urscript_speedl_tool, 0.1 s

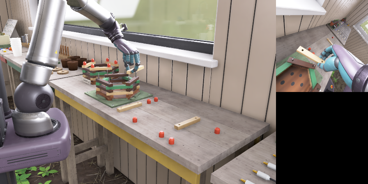R -35 270 1119, 0 100 2, 85 1 -52, 15, tips 15 34 125, 22 65 125, 4 65 126, -10 40 66, -22 39 60. Base. Camera 422, 0 32 95, 100 1 0

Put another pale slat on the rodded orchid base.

speedl(in_tool([-0.012, -0.244, 0.003, 0.04, 0.00, -0.34]), a=5)
rq_move(254)
set_thumb([0.000, 0.000, 0.000])
set_index([0.000, 0.000, 0.000])
set_middle([0.000, 0.000, 0.000])
set_ring([0.000, 0.000, 0.000])
set_little([0.000, 0.000, 0.000])
set_base([0.000, 0.000, 0.00])
